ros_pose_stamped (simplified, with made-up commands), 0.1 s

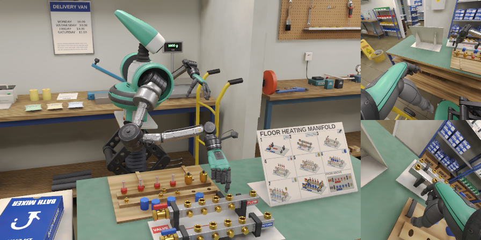R 201 -648 76, 0 -1 -100, 0 -100 1, 45, tips 15 6 124, 15 88 125, 6 43 74, -10 41 66, -21 39 59. L 336 21 263, -39 -38 -84, -66 75 -3, 96, tips 15 12 123, 21 -106 124, 4 -106 125, -13 -107 122, -28 -104 102. Base. Camera -313 -1709 724, 29 90 -31, 95 -30 1
right_pose: {position: {x: 0.2007, y: -0.6483, z: 0.0759}, orientation: {x: 1.000, y: -0.002, z: -0.001, w: 0.003}}
right_gripper: {position: 0.0451}
right_thumb: {thumb_x: 0.0148, thumb_y: 0.0056, thumb_z: 0.1243}
right_index: {index_x: 0.0151, index_y: 0.0881, index_z: 0.1254}
right_middle: {middle_x: 0.0061, middle_y: 0.0433, middle_z: 0.0740}
right_ring: {ring_x: -0.0098, ring_y: 0.0405, ring_z: 0.0657}
right_little: {little_x: -0.0210, little_y: 0.0392, little_z: 0.0594}
left_pose: {position: {x: 0.3362, y: 0.0214, z: 0.2633}, orientation: {x: 0.335, y: -0.900, z: 0.113, w: 0.256}}
left_gripper: {position: 0.0960}
left_thumb: {thumb_x: 0.0151, thumb_y: 0.0120, thumb_z: 0.1231}
left_index: {index_x: 0.0211, index_y: -0.1057, index_z: 0.1242}
left_middle: {middle_x: 0.0040, middle_y: -0.1062, middle_z: 0.1253}
left_ring: {ring_x: -0.0125, ring_y: -0.1069, ring_z: 0.1215}
left_little: {little_x: -0.0281, little_y: -0.1044, little_z: 0.1022}
base: {forward: 0.0000, left: 0.0000, turn_left: 0.000}

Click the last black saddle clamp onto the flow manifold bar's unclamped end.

right_pose: {position: {x: 0.1999, y: -0.6504, z: 0.0685}, orientation: {x: 1.000, y: -0.002, z: -0.001, w: 0.003}}
right_thumb: {thumb_x: 0.0148, thumb_y: 0.0058, thumb_z: 0.1243}
right_middle: {middle_x: 0.0061, middle_y: 0.0433, middle_z: 0.0741}
right_little: {little_x: -0.0216, little_y: 0.0393, little_z: 0.0589}
left_pose: {position: {x: 0.3361, y: 0.0216, z: 0.2633}, orientation: {x: 0.335, y: -0.899, z: 0.113, w: 0.256}}
